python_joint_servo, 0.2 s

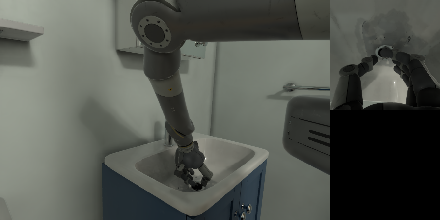R joints -65 83 -47 94 50 27 -56, 622 158 738, 32 -34 -88, 69 72 -3, 40, tips 0 -32 176, 30 -2 159, 0 31 178, -30 39 178. Torso joints 839. Camera -112 365 1132, 99 -9 -15, -9 -100 4
arm.servo_j([-1.127, 1.445, -0.824, 1.645, 0.877, 0.469, -0.969])
arm.gripper.move(0.040)
arm.move_thumb(0.000, -0.032, 0.176)
arm.move_index(0.030, -0.002, 0.159)
arm.move_middle(0.000, 0.031, 0.178)
arm.move_ring(-0.030, 0.039, 0.178)
torso.move(0.839)

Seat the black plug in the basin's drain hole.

arm.servo_j([-1.140, 1.405, -0.825, 1.683, 0.875, 0.460, -0.977])
arm.gripper.move(0.057)
arm.move_thumb(0.000, -0.041, 0.176)
arm.move_index(0.030, 0.027, 0.175)
arm.move_middle(0.000, 0.038, 0.178)
arm.move_ring(-0.030, 0.042, 0.178)
